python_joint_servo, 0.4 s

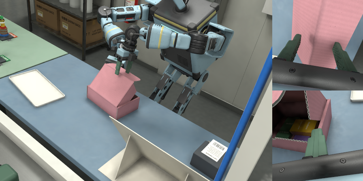R joints 113 33 -110 113 3 -56 98, 595 -51 91, 85 36 -39, 39 -92 0, 0. L joints 134 17 -101 74 96 -83 -33, 622 90 196, 21 1 -98, -98 -3 -21, 66. Torso joints 399. Base. Camera 1489 985 933, -61 -56 -56, -72 68 12
right.servo_j([1.974, 0.570, -1.923, 1.979, 0.049, -0.986, 1.716])
right.gripper.move(0.000)
left.servo_j([2.334, 0.300, -1.763, 1.288, 1.681, -1.440, -0.568])
left.gripper.move(0.066)
torso.move(0.399)
base.move(0.000, 0.000, 0.000)

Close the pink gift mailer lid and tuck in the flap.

right.servo_j([1.960, 0.564, -1.931, 1.963, 0.057, -0.976, 1.715])
left.servo_j([2.301, 0.336, -1.803, 1.407, 1.535, -1.321, -0.459])
left.gripper.move(0.055)
torso.move(0.398)
